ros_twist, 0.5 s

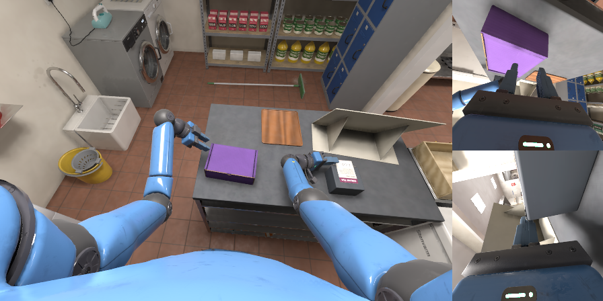R 593 -450 77, 20 -98 -9, -3 9 -100, 0. L 582 147 142, 12 -60 -79, 98 20 0, 40. Base. Camera 100 7 837, 55 6 -83, 10 -99 0

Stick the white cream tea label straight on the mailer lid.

right_twist: {linear: {x: -0.001, y: 0.011, z: 0.088}, angular: {x: 0.20, y: 0.03, z: 0.00}}
right_gripper: {position: 0.000}
left_twist: {linear: {x: 0.000, y: 0.000, z: 0.000}, angular: {x: 0.00, y: 0.00, z: 0.00}}
left_gripper: {position: 0.040}
cmd_vel: {linear: {x: 0.000, y: 0.000}, angular: {z: 0.000}}
